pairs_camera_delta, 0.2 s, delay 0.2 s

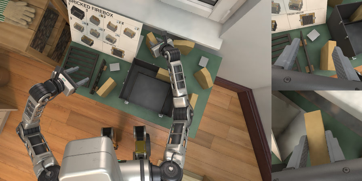R 104 -273 1062, -34 -52 79, 87 -50 4, 31. L -251 -74 876, 52 -40 75, 68 73 -8, 60. Base. Camera 1184, -1 -10 -100

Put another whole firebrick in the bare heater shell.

R: position x=+0 y=-2 z=-20 grip=-31 | L: position x=+0 y=+0 z=+0 | base forward=+0 left=+0 turn_left=+0.0
